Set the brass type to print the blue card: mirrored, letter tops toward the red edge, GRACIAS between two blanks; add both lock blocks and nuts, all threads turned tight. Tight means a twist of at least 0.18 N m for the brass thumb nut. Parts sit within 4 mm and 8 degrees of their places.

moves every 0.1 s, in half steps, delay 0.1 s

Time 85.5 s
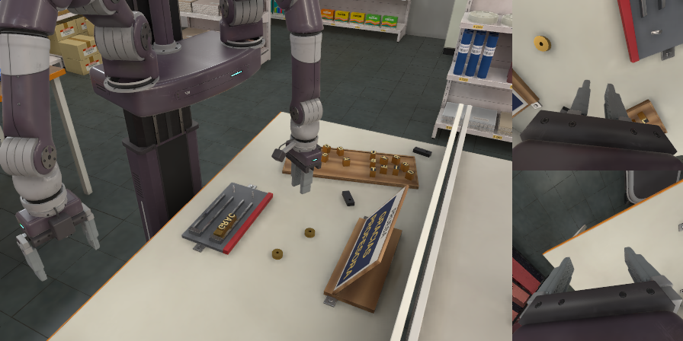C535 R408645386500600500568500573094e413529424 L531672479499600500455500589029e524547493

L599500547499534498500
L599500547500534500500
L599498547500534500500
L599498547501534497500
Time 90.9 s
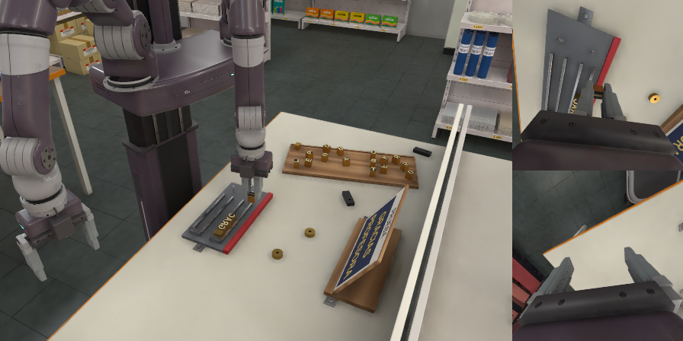C535 R407645386500600500568500573094e413529424 L488671464501600500593499462019e486547483

L472512489499512503500
L488506496
L497500499498502501500
hold
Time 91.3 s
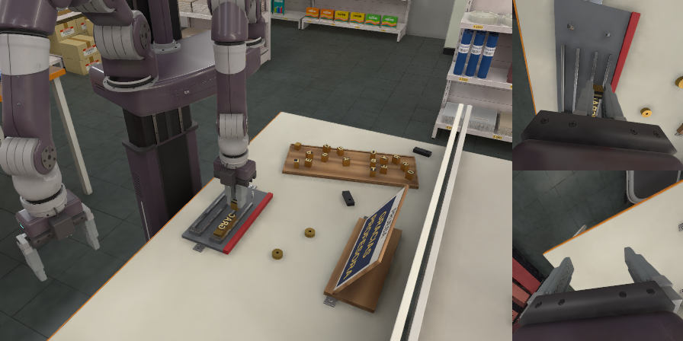C535 R408645386500600500568500573094e413529424 L482673461500600500589500455019e484549482

hold
L501506502
L501516502
L501522502
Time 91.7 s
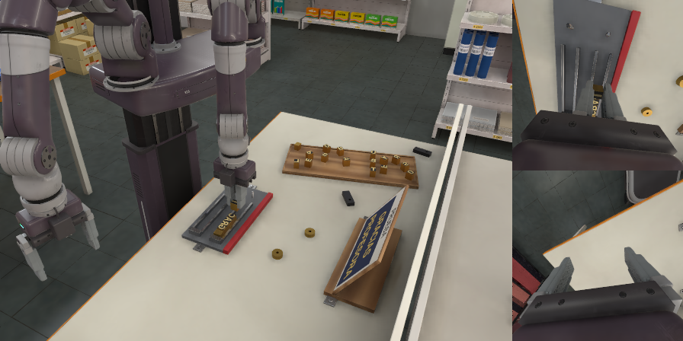C535 R407645386500600500568500573094e413529424 L482674461500600500589500454019e484551482

L500522500
L499518498
L497512499
L496508498
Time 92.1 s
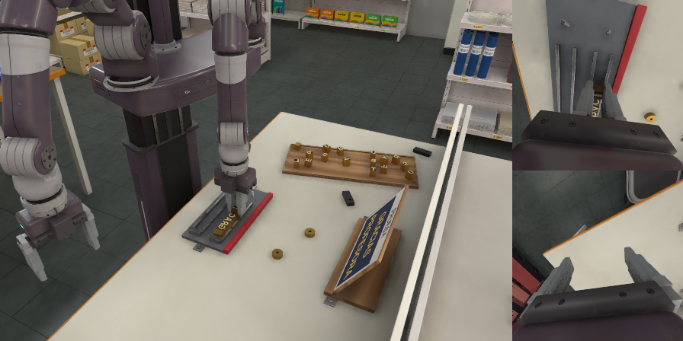C535 R408645386500600500568500573094e413529424 L482679461500600500589500454019e484555481

L497506499
L499502498
hold
L499498503
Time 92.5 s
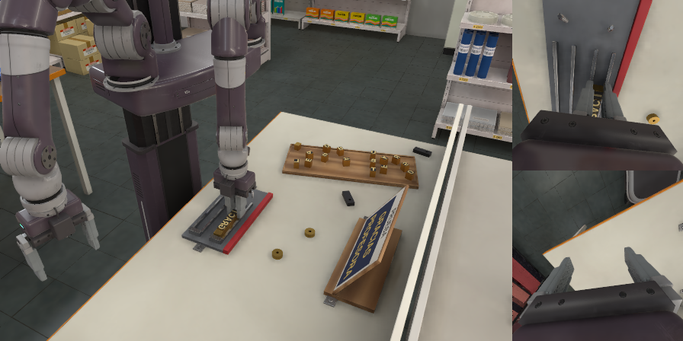C535 R408645386500600500568500573094e413529424 L482680460500600500589500454019e483556480

hold
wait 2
L501498502500500500510
hold
L499498503
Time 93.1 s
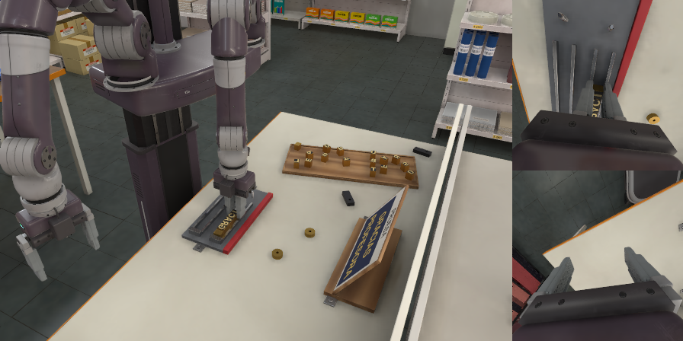C535 R408645386500600500568500573094e413529424 L482680460500600500589500454029e483556480

hold
L499496503
hold
L499490503
L499480503
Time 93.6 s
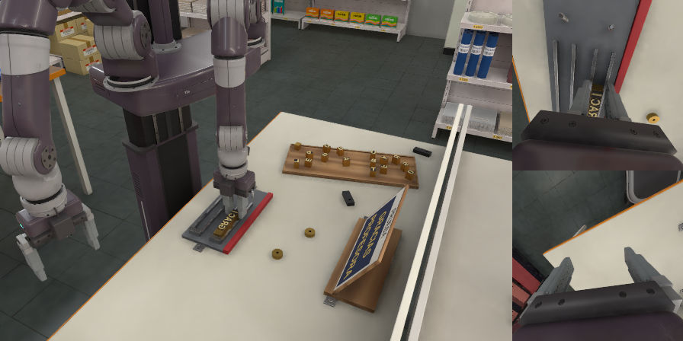C535 R408645386500600500568500573094e413529424 L481679460500600500589500454029e483555481

L503472505
L508466509500498500500
L524470520500496500500
L547482539500490500500
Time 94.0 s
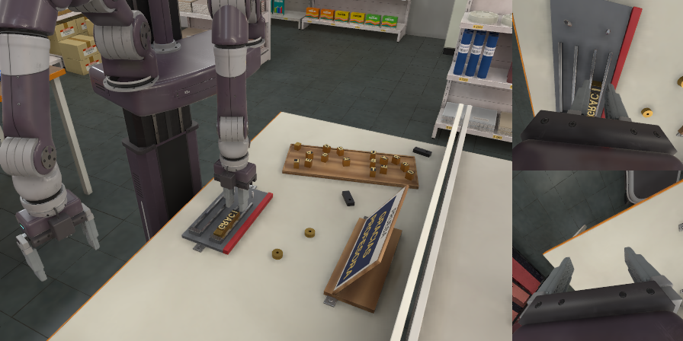C535 R407645386500600500568500573094e413529424 L484673462500600500590500456029e485549482

L567492552500486500500
L578498562500486500500
L583500566502484499500
L582500565500484500500
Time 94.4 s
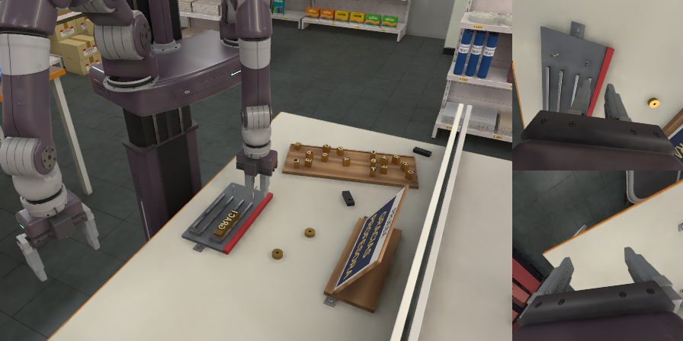C535 R408645386500600500568500573094e413529424 L500672474500600500594500466029e499546485

L580498566500484500500
L580498566500484500500
L582498565500484500500
L584498564500484500500
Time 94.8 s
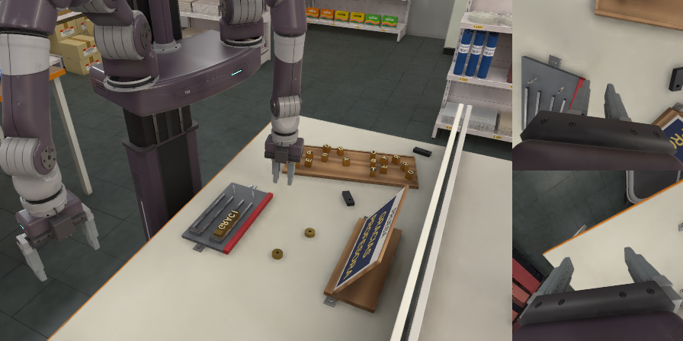C535 R408645386500600500568500573094e413529424 L519672488500600499597500477029e517545492

L584500564502484499500
L581500563502484499500
L583498562499484498500
L582500565499484498500
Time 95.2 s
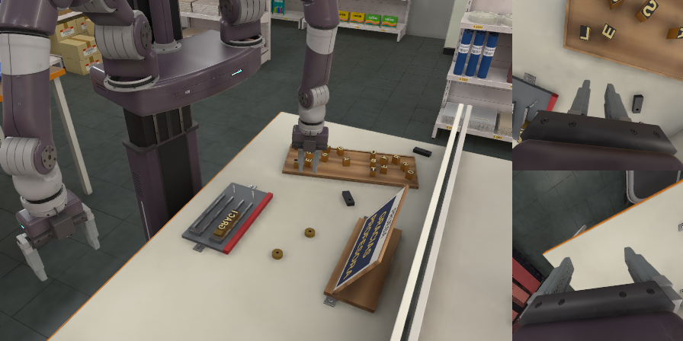C535 R408645386500600500568500573094e413529424 L539672503500600499600500491029e535545505

L583500566502484499500
L585498565502484499500
L584502561500484500500
L581508558500484500500
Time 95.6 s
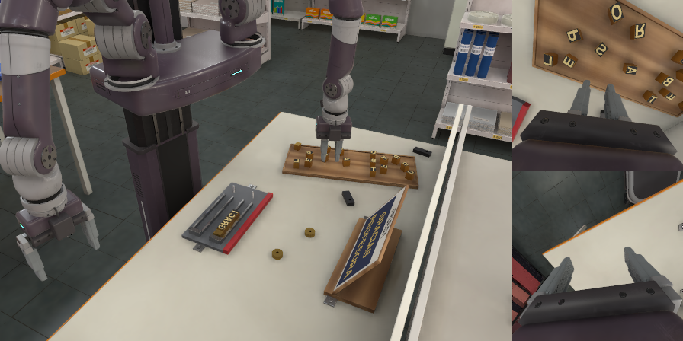C535 R408645386500600500568500573094e413529424 L555673515500600500600500501029e548546520

L564510547500488500500
L540512531499492498500
L521510515
hold
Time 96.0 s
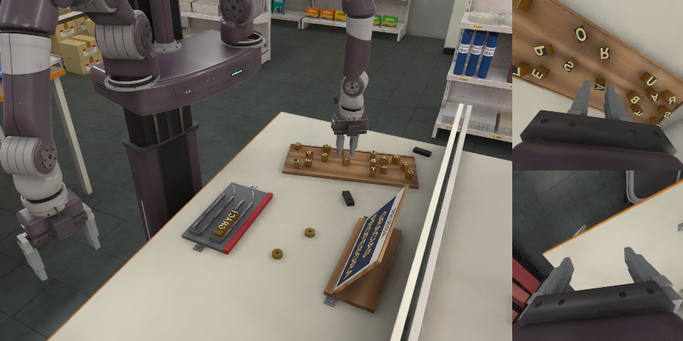C535 R408645386500600500568500573094e413529424 L565675522500600500600500508029e553549528

L501500502
hold
hold
L507490503500504500500
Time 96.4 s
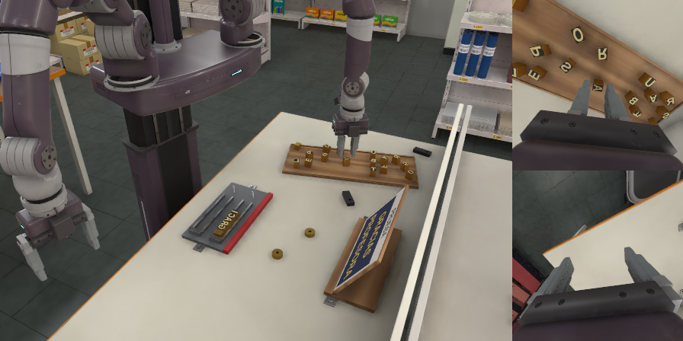C535 R408645386500600500568500573094e413529424 L565675522500600500600500507029e554549528

L514484503500512500500
L530486503500530500500
L546490502500548500500
L561494504500562500500
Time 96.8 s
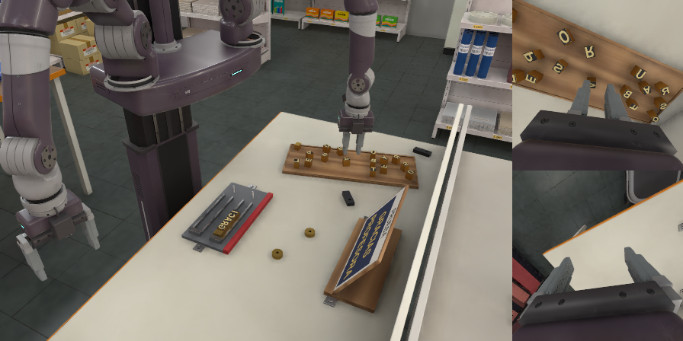C535 R408645386500600500568500573094e413529424 L571673522500600500599500486029e555548529

L573496504498570501500
L578498504498574501500
L576500505500574500500
L566504504499566498500
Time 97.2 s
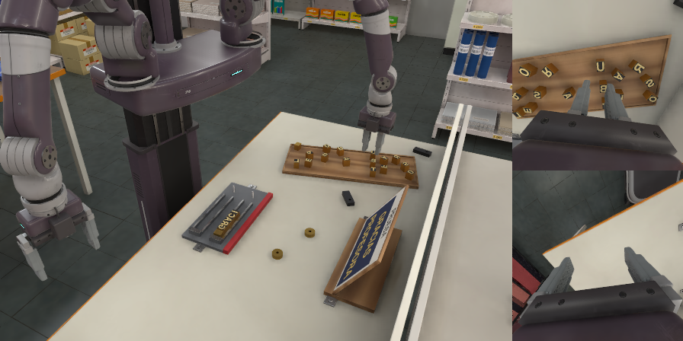C535 R408645386500600500568500573094e413529424 L588673523499600500577501437029e559553533

L554508504499556498500
L535512504499538498500
L518512503499518498500
L506506501501506497500
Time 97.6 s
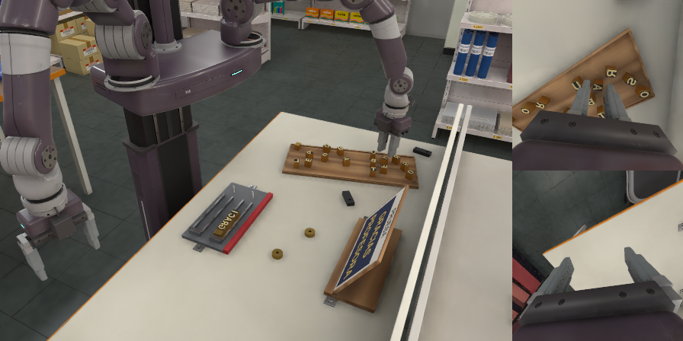C535 R408645386500600500568500573094e413529424 L596675523499600500555500417029e561559535

hold
L498498501500500500500
hold
hold
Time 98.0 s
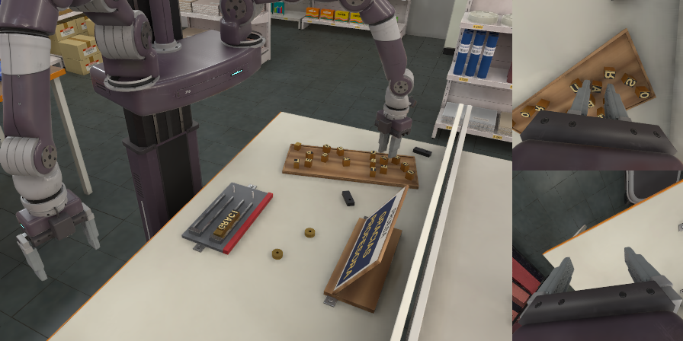C535 R408645386500600500568500573094e413529424 L596675523500600500555500416029e561559534

L498506501
L498512501
L498516501
L498518501
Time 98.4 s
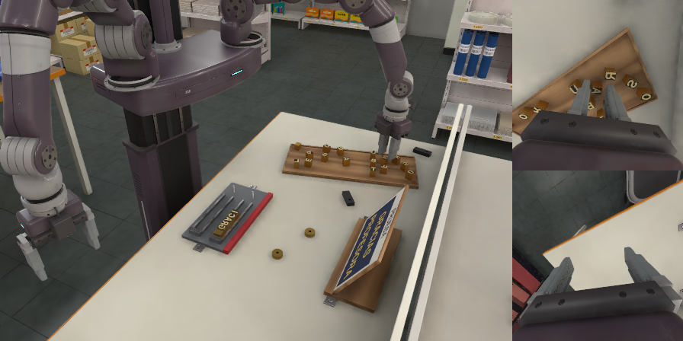C535 R408645386500600500568500573094e413529424 L596678523500600500555500416029e561561534

L498516501
L498510501
L499506503
L499502503
